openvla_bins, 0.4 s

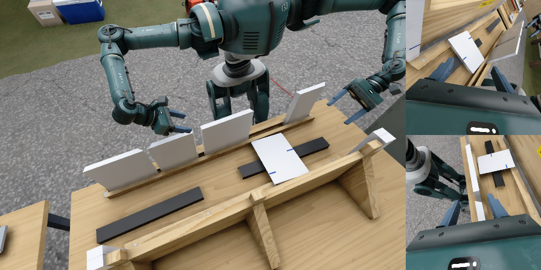R -64 -44 673, 76 11 64, 35 75 -55, 62. L 513 -85 700, -69 66 28, -70 -72 -3, 86. Base. Camera 803, -8 -57 -82

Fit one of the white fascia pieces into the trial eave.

128 128 128 128 128 128 145 98 155 134 154 81 111 255 128 128 128
